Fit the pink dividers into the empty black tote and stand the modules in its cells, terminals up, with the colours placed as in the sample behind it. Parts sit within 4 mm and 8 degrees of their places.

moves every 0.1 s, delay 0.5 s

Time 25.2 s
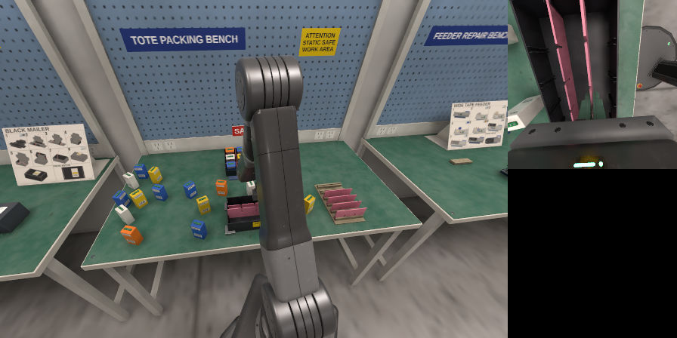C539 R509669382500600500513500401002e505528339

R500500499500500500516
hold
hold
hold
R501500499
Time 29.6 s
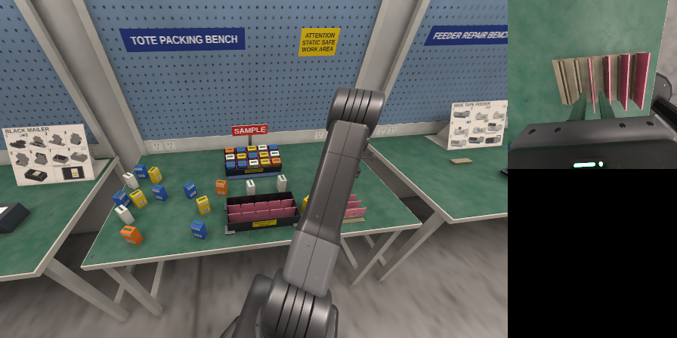C539 R600660413500600500513500401022e554545353

hold
hold
R499499499500500500478
hold
hold
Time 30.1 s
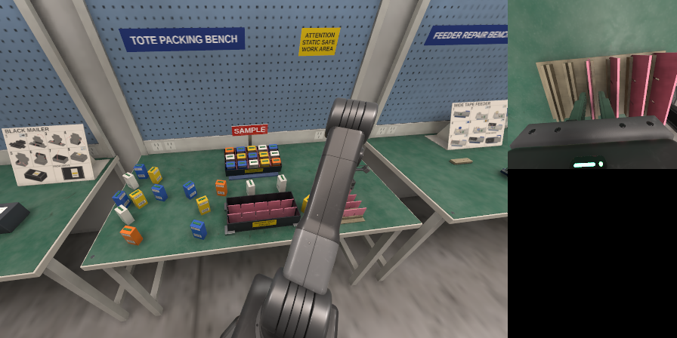C539 R600675412500600500513500401022e557553359

hold
hold
hold
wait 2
R500483500
R500466500
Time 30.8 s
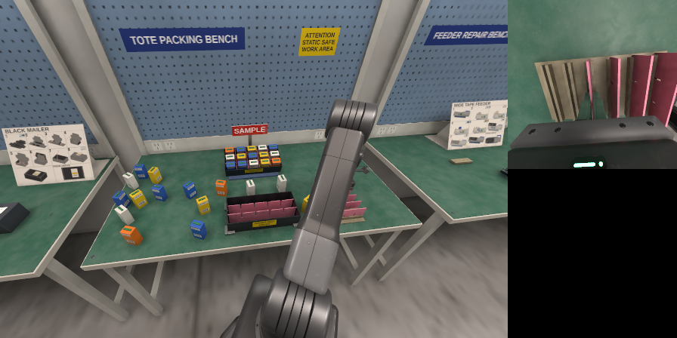C539 R600675412500600500513500401002e558553360

R499452499
R496448498500501500500
R483453495500505500500
R466464491500511500500
R450480488500519500500
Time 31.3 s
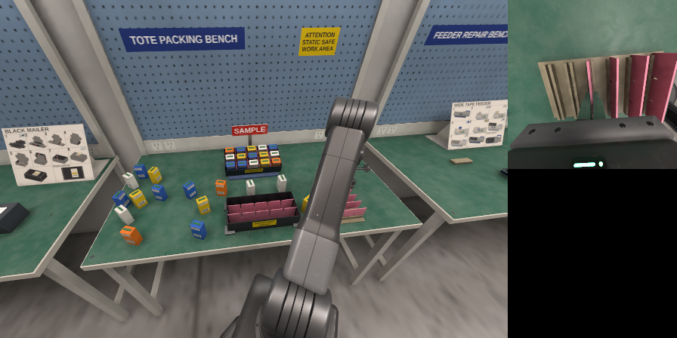C539 R600671413500600500513500401002e557552358

R440493485499524500500
R436499484499526500500
R436500484500526501500
R436501483500525501500
R436501483500525501500
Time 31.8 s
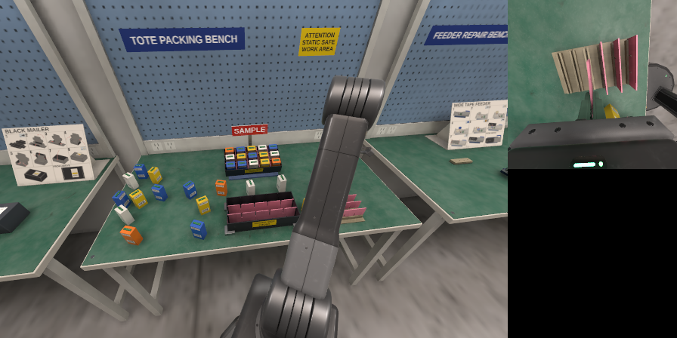C539 R590648410500600501501501400002e549538348

R436501484500525500500
R437501484500525500500
R437501484500525501500
R436501483500525501500
R436501483500525501500
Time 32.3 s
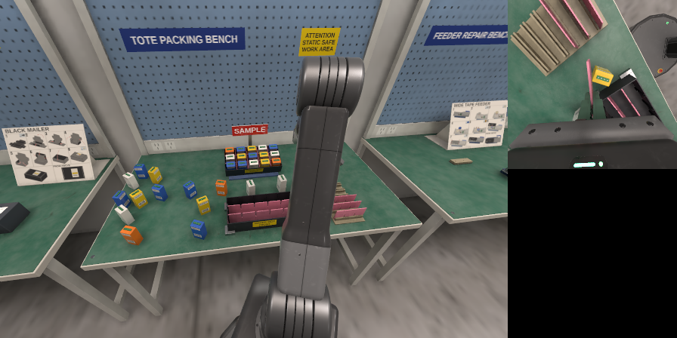C539 R556648402500600500455500411002e531528339

R436501483500525501500
R437501484500525501500
R438503485500525501500
R445509486500522501500
R456515488500518501500
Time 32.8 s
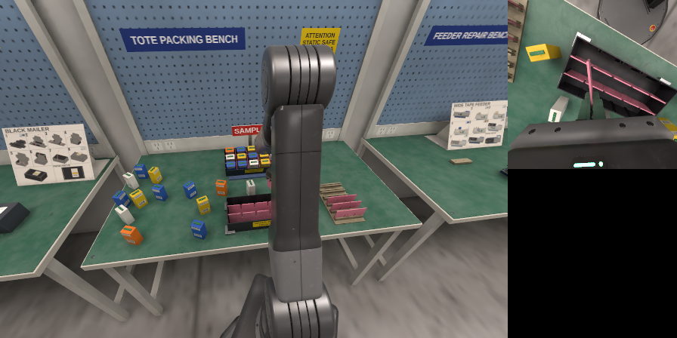C539 R522649393501600500419501441002e515523331

R475520494500510501500
R492520498
R500513500
R501504500
hold
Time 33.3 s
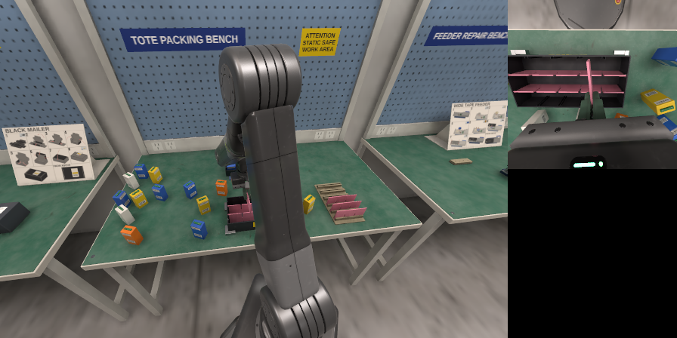C539 R490652385501600500402501481002e501522326

hold
hold
hold
R502499499
hold
hold
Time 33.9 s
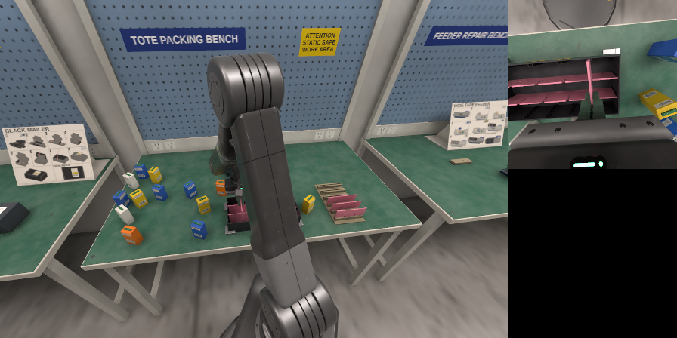C539 R486659384500600500401500486002e496525330

R501500500
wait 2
R500502499
R500505500
R500508500
R501511500
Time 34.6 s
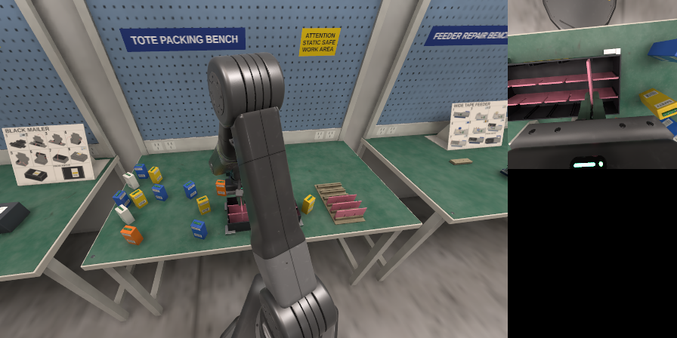C539 R486659384500600500401500486002e496525330

R501515499
R501519499
R500523499
R501525499
R501521499
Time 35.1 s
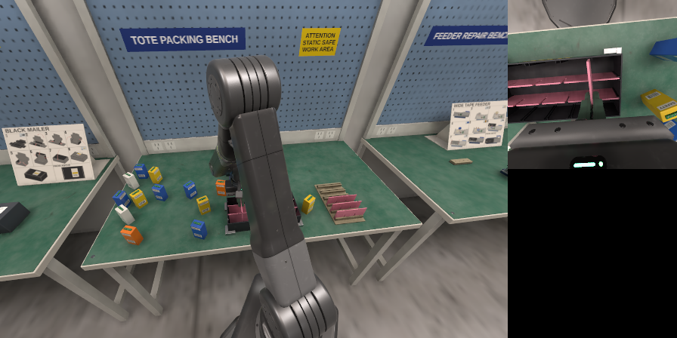C539 R486662385500600500401500486002e495526332

R501514499
R501506499
hold
hold
R500501499500501500516
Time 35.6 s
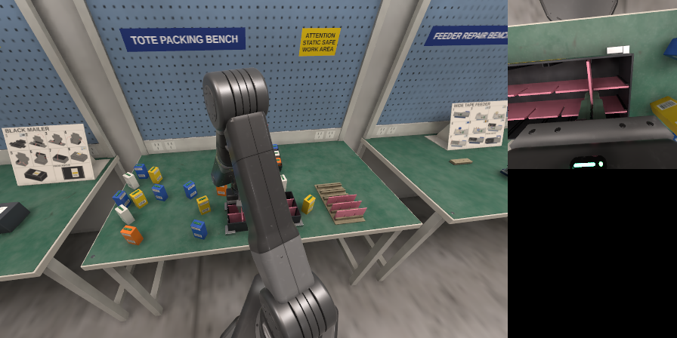C539 R486673385500600500401500486002e491533340

hold
R501501499500500500500
hold
hold
hold
hold
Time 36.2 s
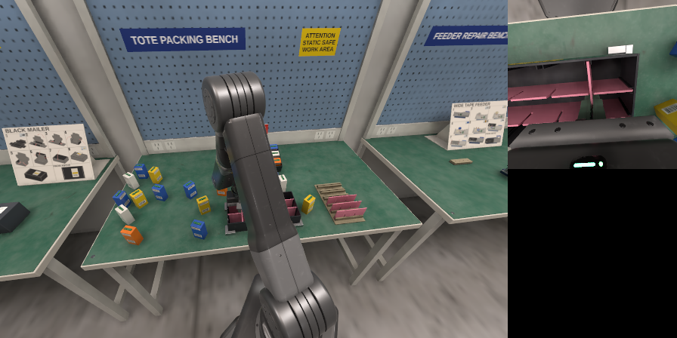C539 R486676385500600500401500487002e490535343

hold
R500482500
R501464500
R507451500
R517450501500498500500
R535463504500488500500
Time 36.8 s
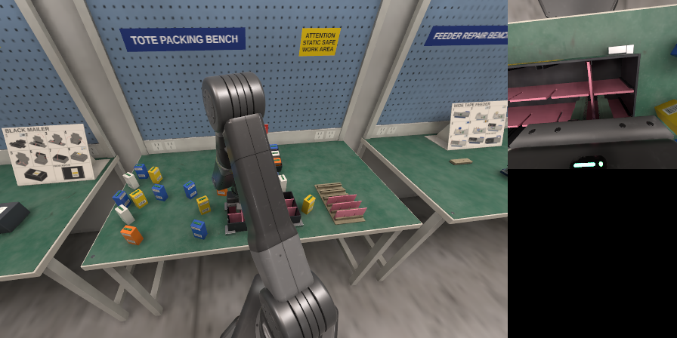C539 R486676385500600500401500487018e490535343

R550481507500477500504
R560494509500474500500
R564500510500474499500
R566502510500475499500
R565502510500475499500
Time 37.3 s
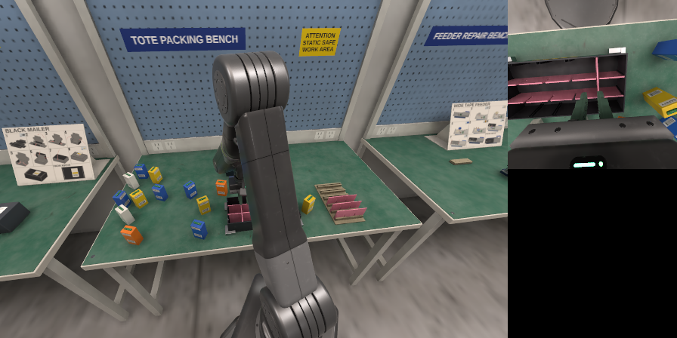C539 R491656386500600500401500483018e498525331

R565502509500475499500
R565502509500475499500
R566502509500475499500
R566502509500474499500
R565502509500474499500
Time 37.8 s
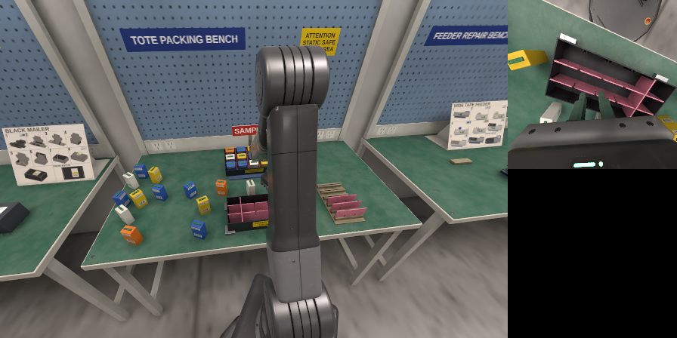C539 R524653391499600500420499440022e513523332

R565502510501475499500
R565502509501475499500
R564502509500475499500
R561501508500477499500
R555501508500479500500
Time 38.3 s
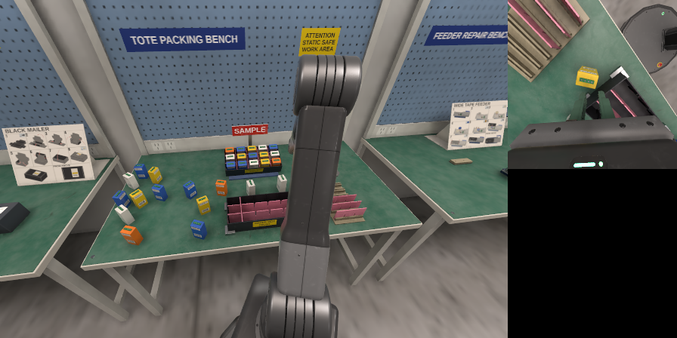C539 R558654396500600500456499410022e530527338

R541501505500484500500
R527501503500489499500
R512499502
R503499500
hold
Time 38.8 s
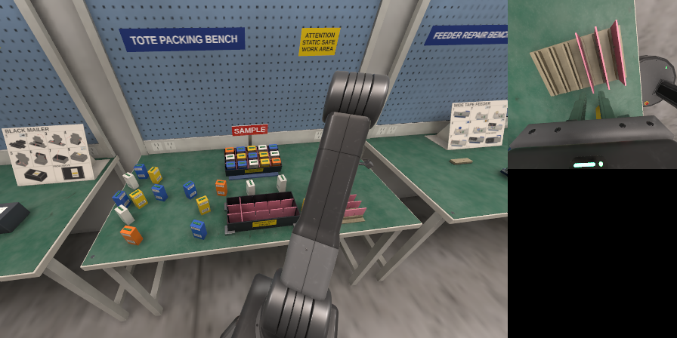C539 R592655401500600500500500400022e548535345

hold
hold
hold
R498500500
hold
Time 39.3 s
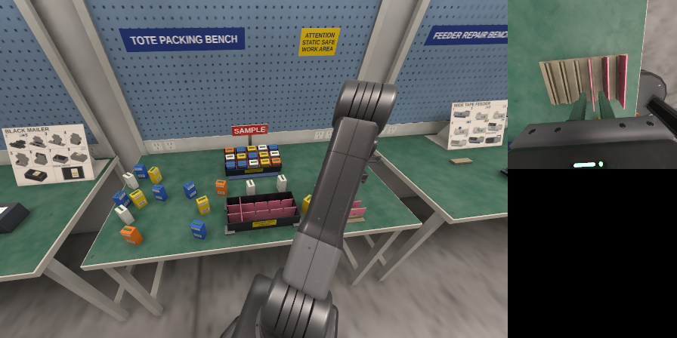C539 R602655403500600500513500401022e555539347

R498499499
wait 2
R500514499
R500528499500499500500
R500536500
R499534499
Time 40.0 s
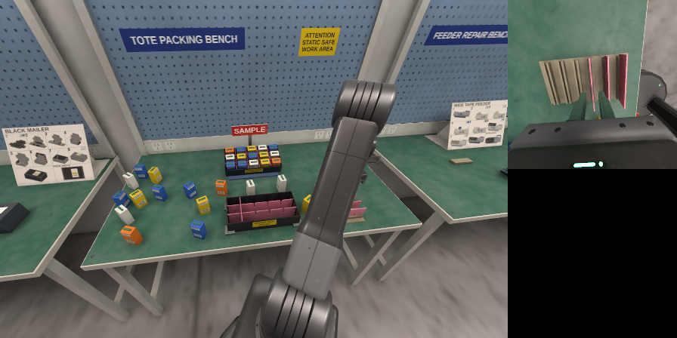C539 R602655403500600500513500401022e554539347

R499529499
R499521499501500500500
R500511499
hold
hold
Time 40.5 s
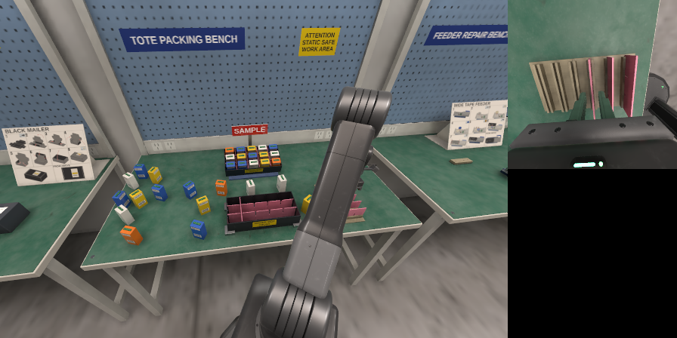C539 R602668403500600499514500401022e557544351

R499499500500500500478
hold
hold
hold
hold
hold
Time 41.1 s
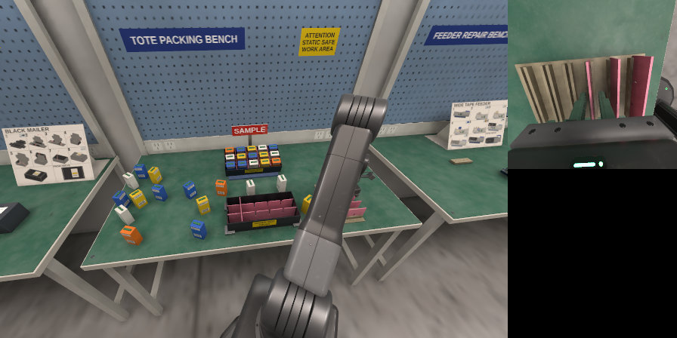C539 R602675403500600500514500401022e559549355

R499483499
R499465499
R500451499
R497448499500501500500
R484454497500505500500
R469466494499511500500
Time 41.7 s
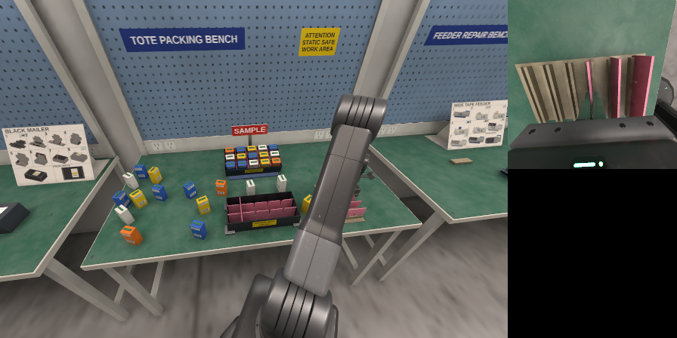C539 R602675403500600500514500401002e559549355

R453481492499520500500
R441492490500528500500
R435499489500530500500
R434501489500530501500
R435502489500530501500
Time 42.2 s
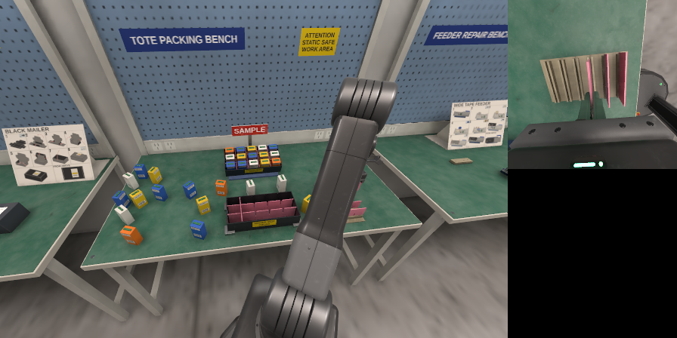C539 R599652402500600501511501401002e552537345

R435501489500529501500
R434501488500529501500
R434501489500530501500
R434501489500530500500
R434502489500529501500
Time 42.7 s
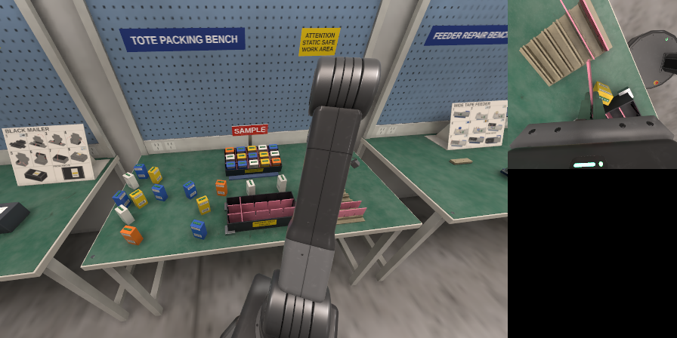C539 R569648397501600500463500407002e535527337

R435502489501529501500
R437503490500529501500
R445508491500525501500
R457515493500519501500
R476520496500510501500
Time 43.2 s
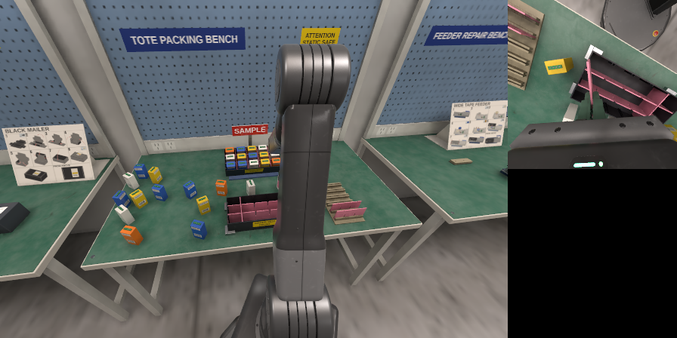C539 R533649392501600500420501440002e519522330

R493521499
R501513500500501501500
hold
R501500499
hold
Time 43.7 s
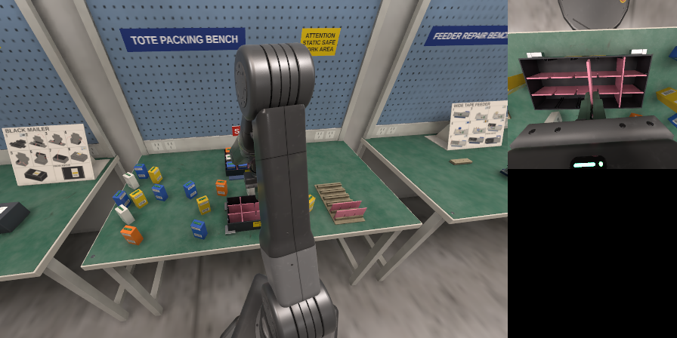C539 R503653387501600500401501484002e505522328

hold
hold
R501499499
R502499499
hold
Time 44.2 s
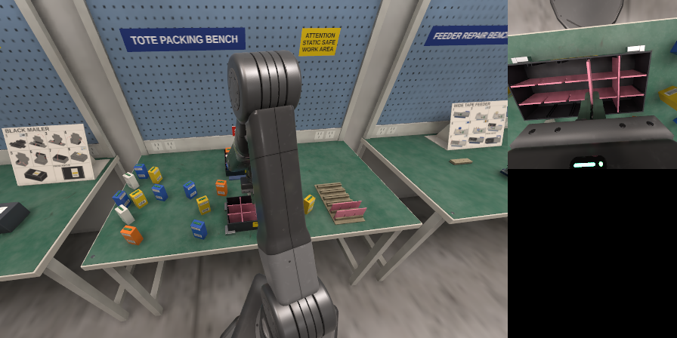C539 R501659387500600500401500487002e503525333

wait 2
R500503499
R500506499
R500509499
R501511499
R501516499
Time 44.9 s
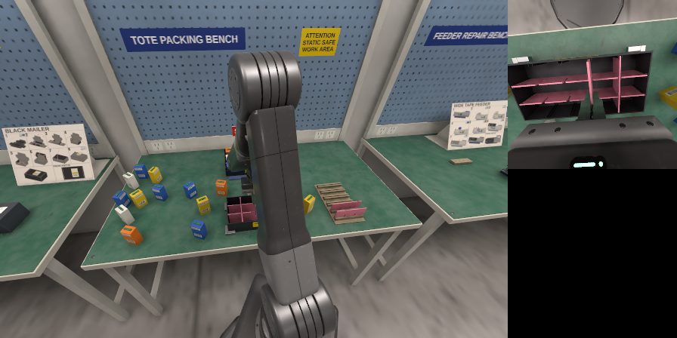C539 R501659386500600500401500487002e503525333

R500520499
R500523499
R501523499
R501519500
R500512500
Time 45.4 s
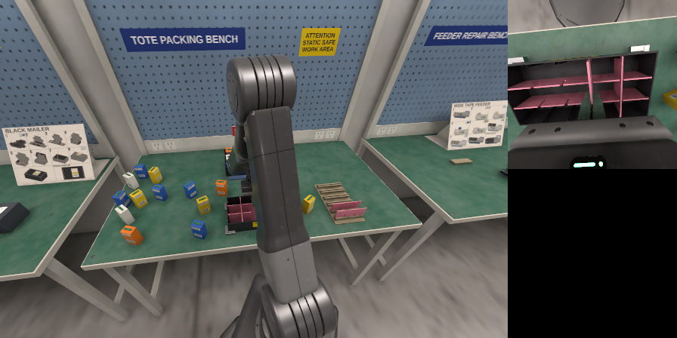C539 R501664386500600500401500487002e502527336

R500506499
hold
hold
R501501499500500500516
hold
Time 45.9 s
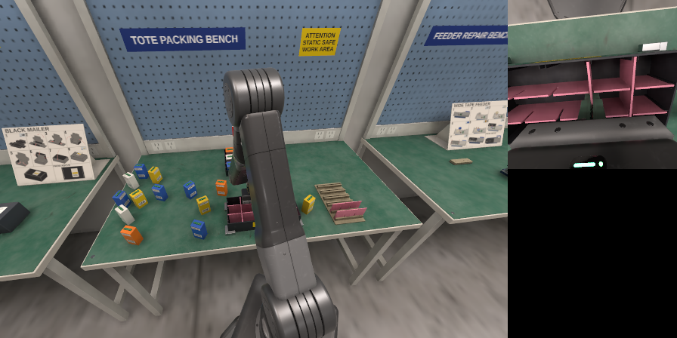C539 R501675386500600500401500487002e499533344

hold
hold
hold
hold
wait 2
R500482499
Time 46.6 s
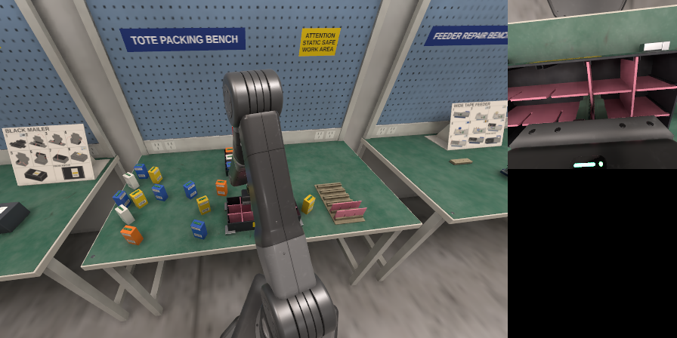C539 R501676387500600500401500487016e498534346

R502464499
R507451499
R516450499500498500500
R532463501500487500500
R547481502500476500504
R558494504500471500500
R564500503500471499500
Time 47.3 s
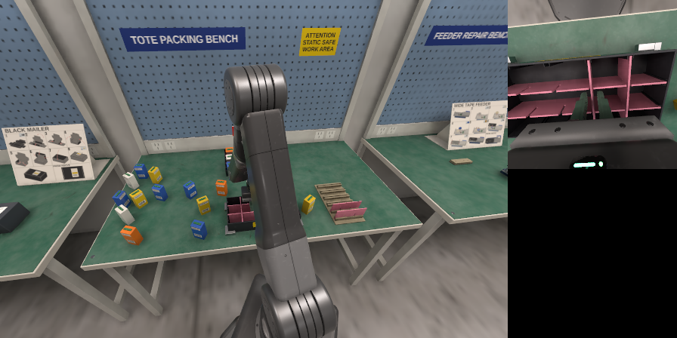C539 R501669386500600500401500487018e501530340

R566502503500471499500
R566502503500471499500
R566502504500471499500
R566503503500471499500
R566503503500471499500
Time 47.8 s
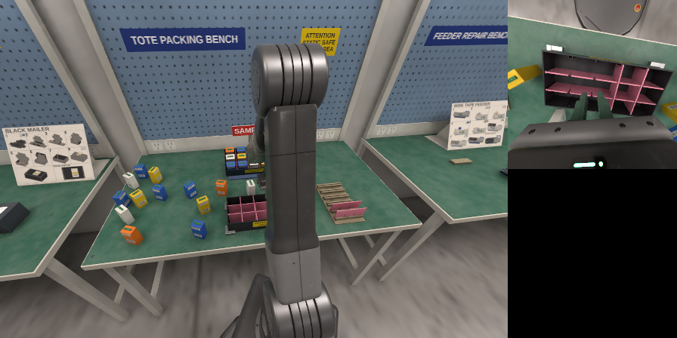C539 R520653388499600500409499458018e513522330

R566502503500471499500
R566502503500471499500
R565502503500472499500
R562502503500473499500
R556502503501475499500
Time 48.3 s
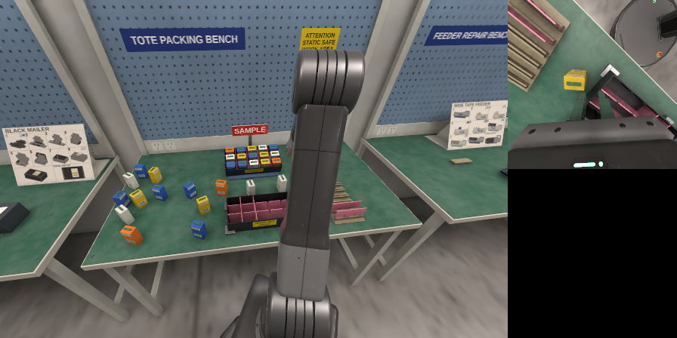C539 R555654390499600500444500417022e530525335

R542501502501481499500
R527501501500488499500
R513500500500494499500
hold
hold
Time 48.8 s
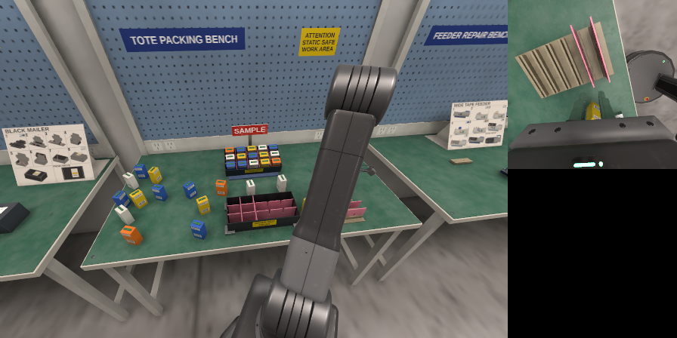C539 R590655392499600500493500400022e548532340

hold
hold
hold
R498499500
hold
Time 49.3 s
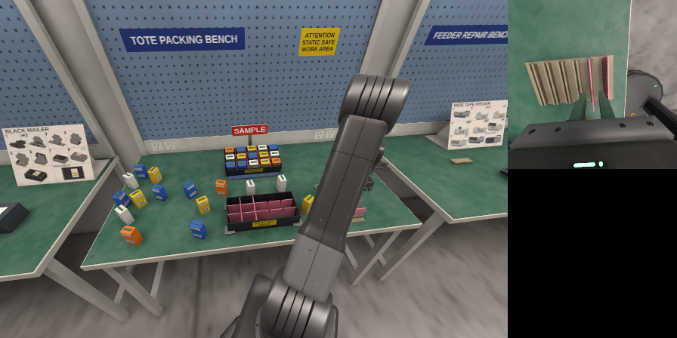C539 R603655393500600500514500401022e555536342

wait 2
R499514499
R499529499
R500536500
R500534500
R499528499
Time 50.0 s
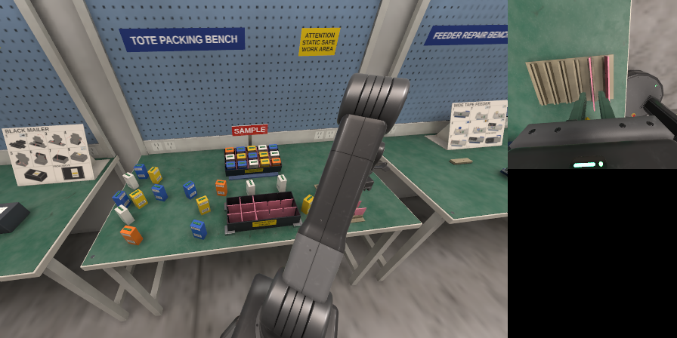C539 R603655393500600500514500401022e555535342

R499521499
R499511499
hold
hold
R500499500500500500478
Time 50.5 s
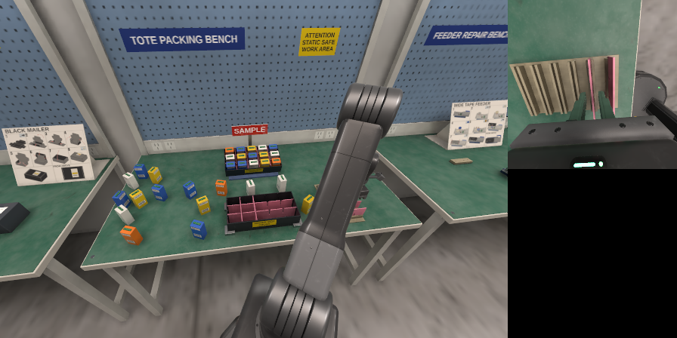C539 R603669393500600500514500401022e559542348

hold
hold
R499499499
hold
hold
